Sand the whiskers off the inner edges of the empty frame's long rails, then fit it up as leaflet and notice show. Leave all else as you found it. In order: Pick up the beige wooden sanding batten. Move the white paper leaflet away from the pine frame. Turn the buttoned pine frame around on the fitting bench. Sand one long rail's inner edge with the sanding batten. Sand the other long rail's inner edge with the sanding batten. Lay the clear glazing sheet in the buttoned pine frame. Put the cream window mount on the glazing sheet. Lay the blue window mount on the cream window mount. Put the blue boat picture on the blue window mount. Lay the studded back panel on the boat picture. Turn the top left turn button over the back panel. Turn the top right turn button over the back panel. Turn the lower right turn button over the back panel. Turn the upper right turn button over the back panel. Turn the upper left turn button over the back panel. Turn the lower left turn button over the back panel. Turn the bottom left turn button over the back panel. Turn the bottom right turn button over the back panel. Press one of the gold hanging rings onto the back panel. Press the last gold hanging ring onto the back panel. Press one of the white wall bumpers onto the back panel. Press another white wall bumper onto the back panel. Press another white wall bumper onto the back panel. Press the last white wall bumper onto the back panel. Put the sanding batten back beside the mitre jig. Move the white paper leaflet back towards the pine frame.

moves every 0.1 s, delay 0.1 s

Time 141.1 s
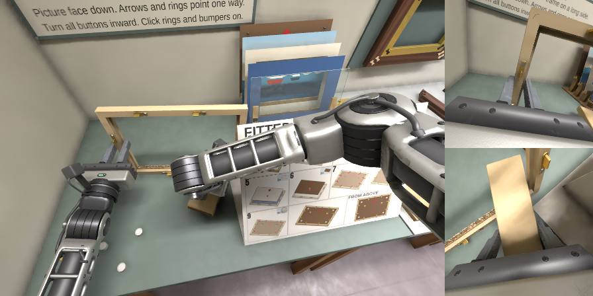C550 R493627320514589544594502466071e552550297 L433601336498499600600499502021e436599209 E505550

R486500461
R493499480
R505500514499500500500
R514500539
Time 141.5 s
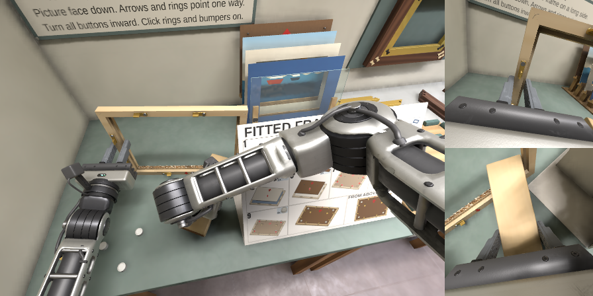C550 R489628308514589543594502465071e547553295 L433601336498499600600499502021e436599209 E505550

R514500539
R508500521
R496500488e495499500
R487499463e486503498
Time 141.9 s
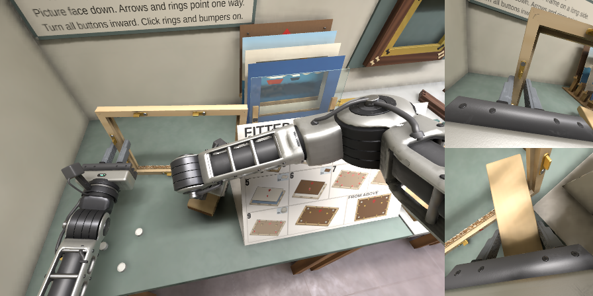C550 R493628320514589543594502465071e552551296 L433601336498499600600499502021e436599209 E505550

R486499461e485505497
R492500480
R505501513499500500500
R514500539
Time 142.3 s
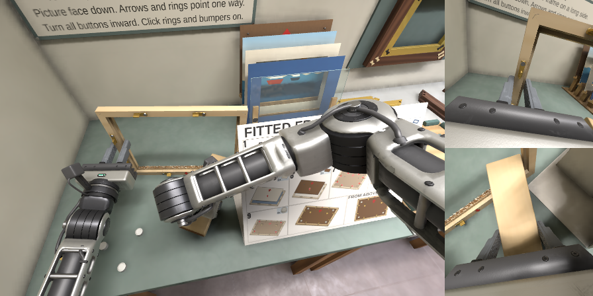C550 R490628310515589543594501465071e548552296 L433601336498499600600499502022e436599209 E505550

R514499538
R507500523
R496500510500500500500
R484500504500498500500
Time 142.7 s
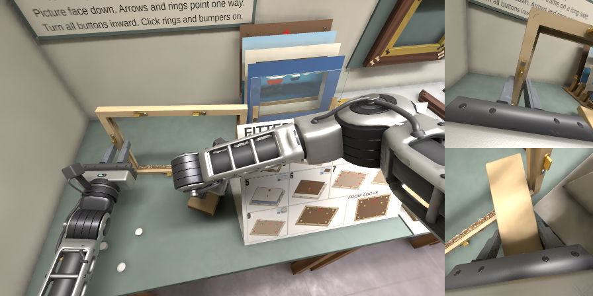C550 R493628321514589542594502465071e552551297 L433601336498499600600499502021e436599209 E505550

R473501500500494499500
R467501499500488499500
R463501497499479499500
R462501496499471499500
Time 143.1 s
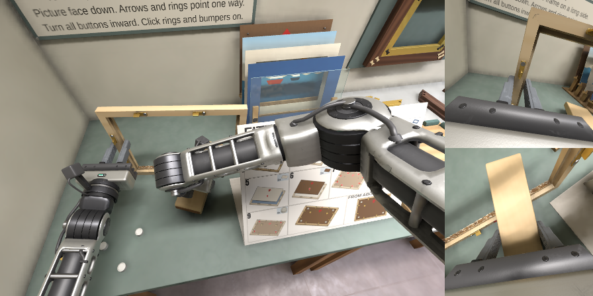C550 R481628322509589544597501478071e544551296 L433601336498499600600499502021e436599209 E505550

R463501496499463499500
R467502498499459498500e495491501
R473501501499461498500e497490502
R478501502499465498500e499493502
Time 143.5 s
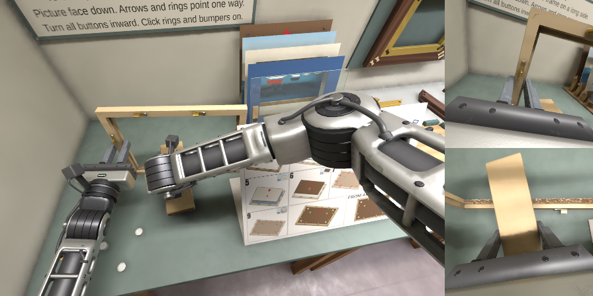C550 R466628321487590543595499532071e539549295 L433601336498499600600499502021e436599209 E505550

R483501504499471498500e499496501
R489500501499478498500e499496501
R504500489499488498500
R518500478
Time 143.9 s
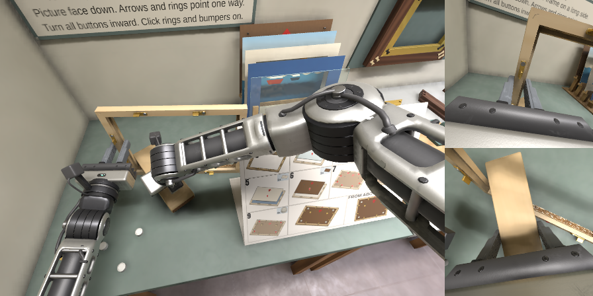C550 R461628321474590534576498565071e539546296 L433601336498499600600499502021e436599209 E505550

R518499477
R510499488
R493500507
R481500523
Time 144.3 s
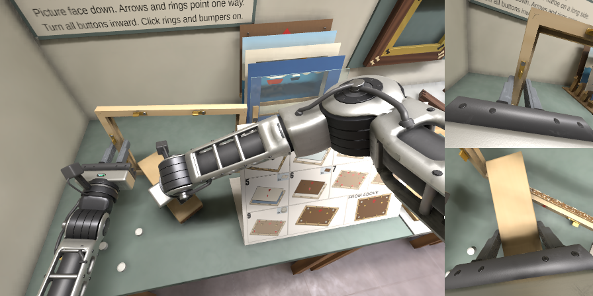C550 R465628316474591533575498566071e544545297 L433601336498499600600499502021e436599209 E505550

R480500522
R489500511
R506500492
R519499478
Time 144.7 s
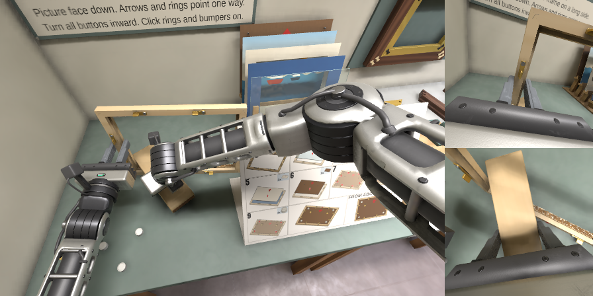C550 R461628320474591533576498565071e540546296 L433601336498499600600500502021e436599209 E505550

R519498478
R510499489499499499500e508495502
R494500508e492497499
R481501523e480502496
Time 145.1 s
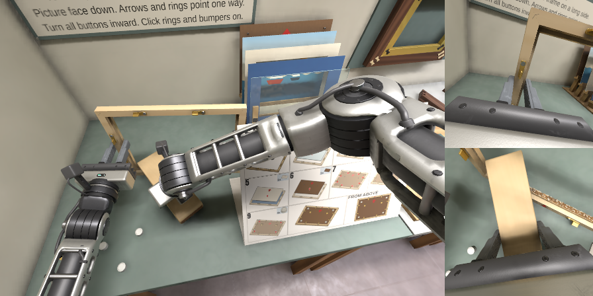C550 R466628314475591532575498566071e545545297 L433601336498499600600500502021e436599209 E505550

R480501522e482505495
R490500511e491503497
R506500492e506497502
R519499478e517494505
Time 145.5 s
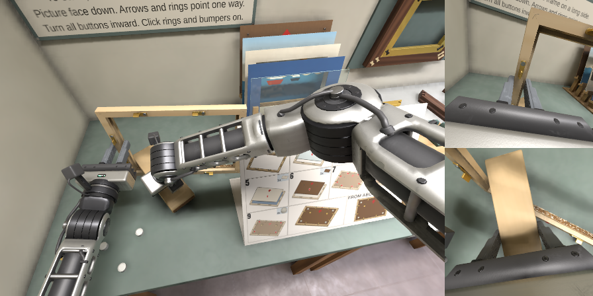C550 R460628321475591532575498566071e539547296 L433601336498499600600500502021e436599209 E505550

R519498478e518494505
R510499489499499500500
R493501508
R481500523
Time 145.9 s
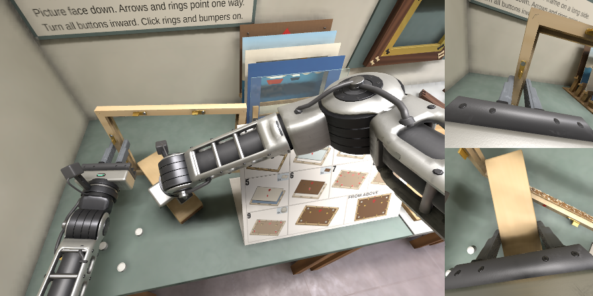C550 R465628316475591532575498566071e543544297 L433601336498499600600500502021e436599209 E505550

R480500522500500500500
R490500511
R507500492500500500500
R519499478
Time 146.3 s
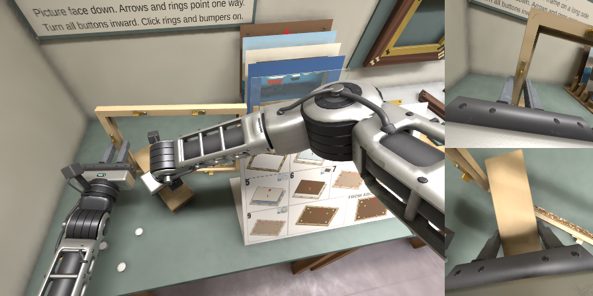C550 R461628320475591532575498566071e540545296 L433601336498499600600500502021e436599209 E505550

R519499479
R510499489
R493500508
R481500523500500499500
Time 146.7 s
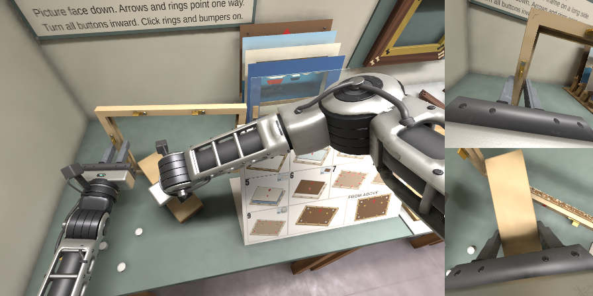C550 R466628314475592531575498566071e544544297 L433601336498499600600500502021e436599209 E505550

R481500521
R489500512500500500500
R495501505
hold
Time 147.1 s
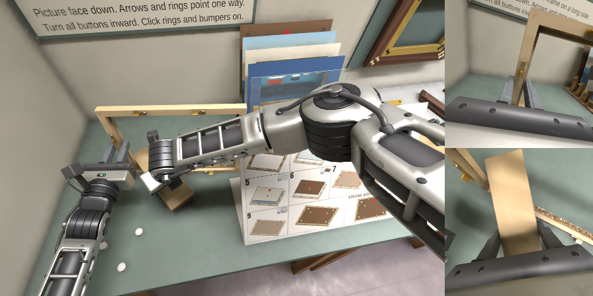C550 R460628322476592531575498566071e538546296 L433601336498499600600500502021e436599209 E505550

R500500500
hold
R501500499499501500500
R504500497498508499500e500505499
R509500495497516498500e501509498
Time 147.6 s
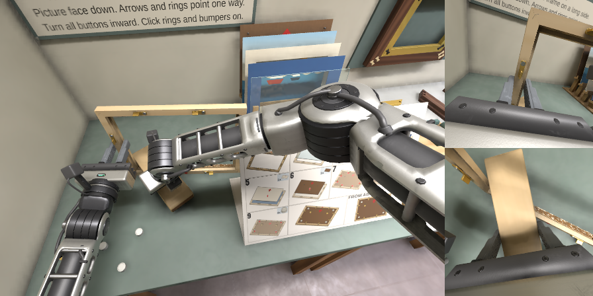C550 R460628321476592531577498564071e538546296 L433601336498499600600500502021e436599209 E505550

R515501496498525499500e501506499
R520502497499532500500
R526502499499537500500
R531501500498541500500
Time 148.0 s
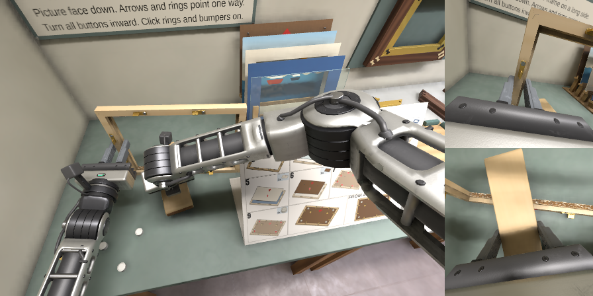C550 R466627320489592536595500530071e539549295 L433601336498499600600500502021e436599209 E505550

R536501502498539501500
R538501503499534501500
R537501503499525501500
R534501502498516501500
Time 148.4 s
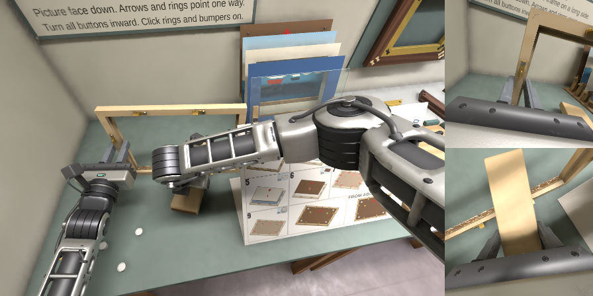C550 R483627321509593536596501474071e546551296 L433601336498499600600500502021e436599209 E505550

R529501501499509501500
R522501496499504501500
R505501477
R490501460
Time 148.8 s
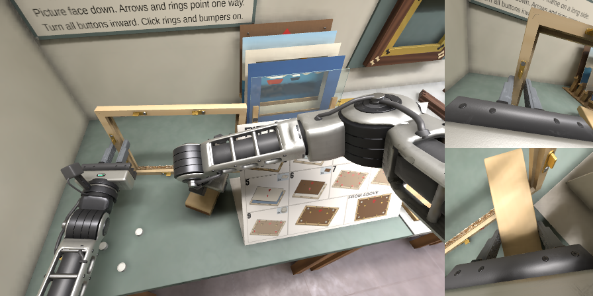C550 R492627319511593535594502466071e553551297 L433601336498499600600500502021e436599209 E505550

R486501462e487504498
R492500480e492500499
R504500513498500501500
R514500538
